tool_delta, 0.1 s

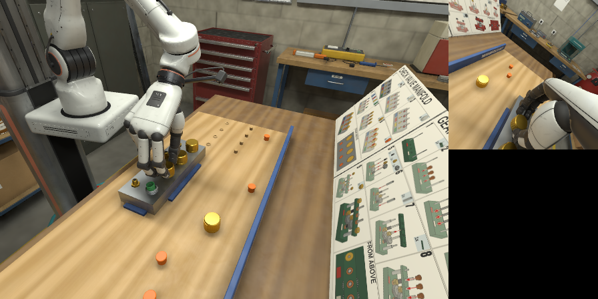R -124 371 448, 0 100 -1, -37 -1 -93, 30, tips 22 41 177, 34 92 178, 9 92 178, -14 60 80, -31 59 72. Base. Camera 454, 3 58 82, 100 -6 0

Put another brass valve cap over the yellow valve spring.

R501500500500499551485t501515496i499493498m499493498r500500500l501500500
